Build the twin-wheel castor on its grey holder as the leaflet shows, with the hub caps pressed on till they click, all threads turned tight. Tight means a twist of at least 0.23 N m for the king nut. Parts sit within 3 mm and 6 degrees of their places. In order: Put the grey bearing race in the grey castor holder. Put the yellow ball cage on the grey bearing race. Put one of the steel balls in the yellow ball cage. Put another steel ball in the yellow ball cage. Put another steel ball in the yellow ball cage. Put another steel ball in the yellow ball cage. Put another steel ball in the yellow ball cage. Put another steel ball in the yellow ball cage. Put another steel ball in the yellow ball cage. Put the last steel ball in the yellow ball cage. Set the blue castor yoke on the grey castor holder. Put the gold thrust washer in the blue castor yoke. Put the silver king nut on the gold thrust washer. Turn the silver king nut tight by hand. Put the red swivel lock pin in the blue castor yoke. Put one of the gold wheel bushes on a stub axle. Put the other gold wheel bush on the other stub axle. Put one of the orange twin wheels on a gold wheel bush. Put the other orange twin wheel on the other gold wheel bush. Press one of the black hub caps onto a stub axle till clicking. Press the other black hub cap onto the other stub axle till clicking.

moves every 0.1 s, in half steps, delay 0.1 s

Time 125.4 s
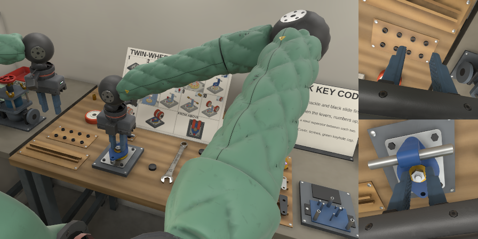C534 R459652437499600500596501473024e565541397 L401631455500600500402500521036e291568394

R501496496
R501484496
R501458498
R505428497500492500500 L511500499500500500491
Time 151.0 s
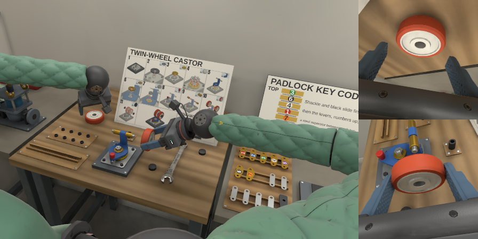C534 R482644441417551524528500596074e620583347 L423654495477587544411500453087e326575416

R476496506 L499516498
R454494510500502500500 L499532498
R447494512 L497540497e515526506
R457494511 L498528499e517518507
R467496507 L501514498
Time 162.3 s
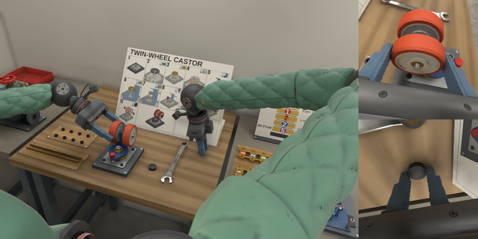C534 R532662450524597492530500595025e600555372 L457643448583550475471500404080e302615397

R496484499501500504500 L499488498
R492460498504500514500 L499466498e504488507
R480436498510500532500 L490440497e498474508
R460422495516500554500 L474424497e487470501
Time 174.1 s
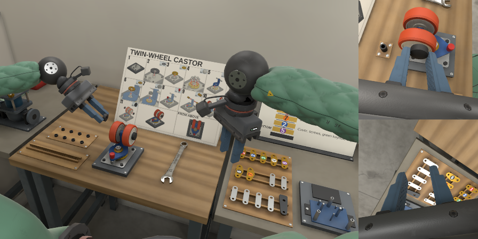C534 R537611386500600500453500589034e634566305 L445634451576561479471504404025e298605396

L521552491490500483500
L524524490497500495500
hold
hold
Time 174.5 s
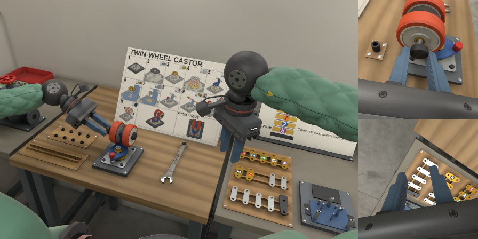C534 R537611387500600500453500588034e634566306 L448645450583550476472500404025e298619392

hold
L505496497500504500500
L512496495500506500500
L516498494
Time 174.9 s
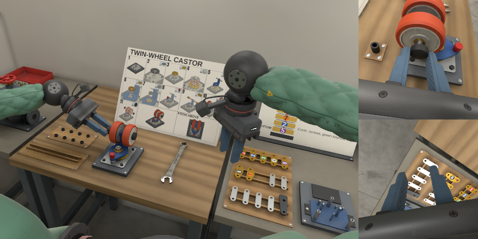C534 R537611386500600500453500588034e634566306 L449645450583550474470500404025e299619392

L514498494
L514496494
L515500490
L517500490
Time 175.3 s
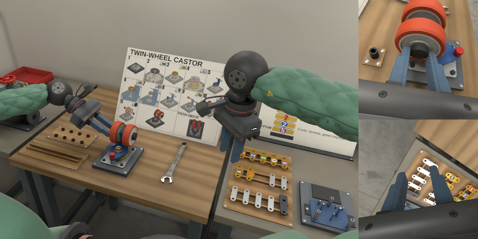C534 R537611386500600500453500588034e634566306 L452644450582550474470500405025e301620394

L520502489
hold
L517502490
R501498498
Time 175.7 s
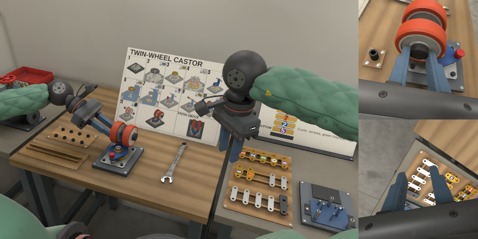C534 R537611387500600500453500588034e634566306 L453644450582550474470500405025e302620394

hold
hold
L522504488
L525504486
L524504488
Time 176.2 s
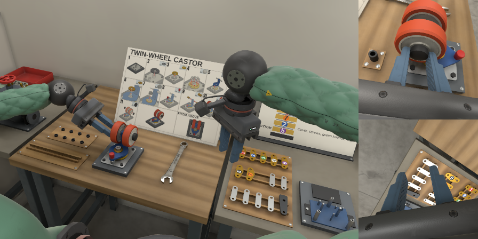C534 R537611387500600500453500588034e634566306 L453644449582550474470500405025e302620395

hold
L522504488500500500500
hold
L520504487
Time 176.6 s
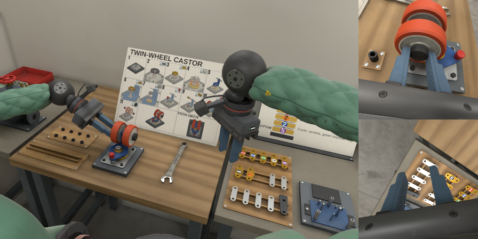C534 R537611387500600500453500588034e634566306 L453644449582551474469501405025e303620395

L511502491
L502502492
L493500496
L486498498
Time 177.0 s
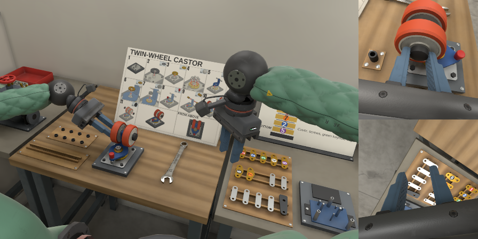C534 R537611386500600500454500589034e634566306 L453644449582550474469501405025e302620395

hold
L490496499
hold
hold
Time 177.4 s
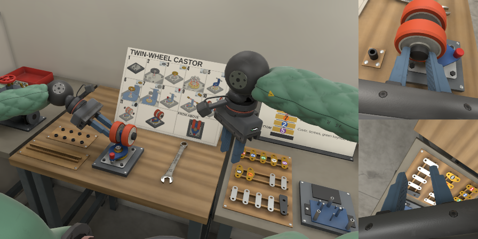C534 R538611386500600500454500589034e634566306 L452645449582550474470501405025e301620394

hold
L497496497
L501496498
hold
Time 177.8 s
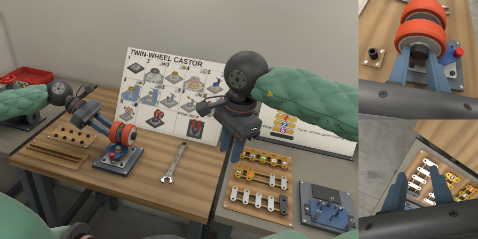C534 R537611387500600500453500588034e634566306 L452645449582550474470501405025e301620394

L499496498500502500510
L499496498500500500509
hold
hold
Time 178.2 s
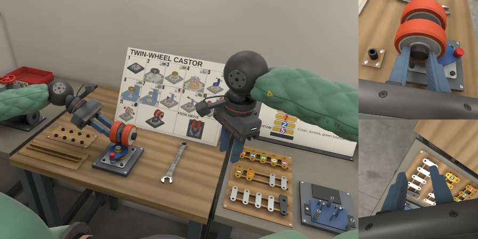C534 R537611387500600500453500588034e634566306 L452645449582551474470500405025e301620394

hold
hold
hold
hold
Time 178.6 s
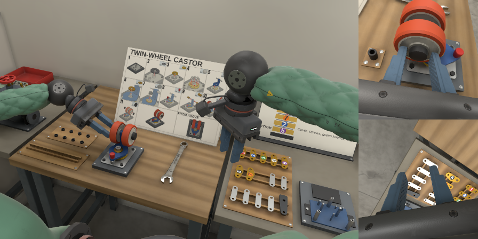C534 R537611386500600500453500588034e634566306 L452645449582551474470500405034e301620394

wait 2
L485480502
L471460506e489478501
L462430508
L461414506
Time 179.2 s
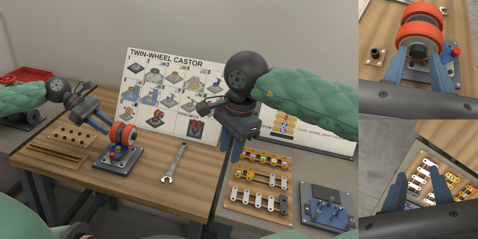C534 R537611387500600500453500588034e634566306 L450641450582551474470500405034e300618394

L446418508
L431440508
L434468506
L449486504
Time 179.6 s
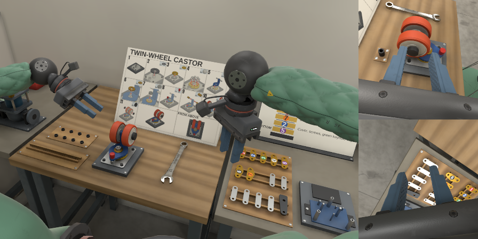C534 R537611386500600500453500588034e634566306 L439626452582551474470500405034e293611391

L472498503
hold
L499498498
hold
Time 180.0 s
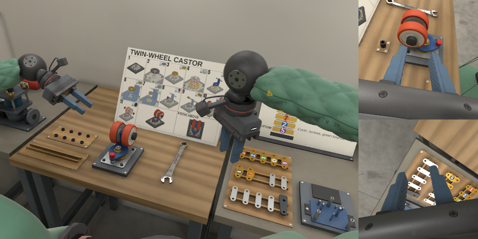C534 R537611386500600500453500589034e634566306 L432625453582551474469500405034e290610388

hold
hold
hold
hold
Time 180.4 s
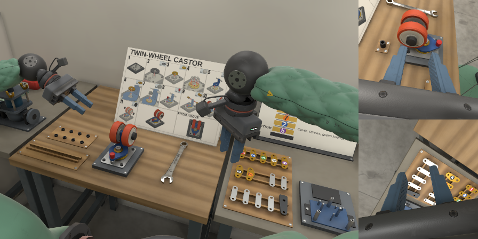C534 R537611386500600500453500588034e634566306 L432625453582551474469500405034e289610388

hold
hold
hold
hold
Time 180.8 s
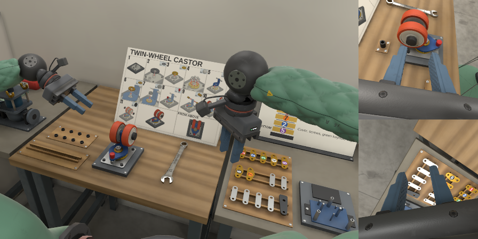C534 R537611387500600500453500588034e634566306 L432625453582551474469500405034e289610388

done
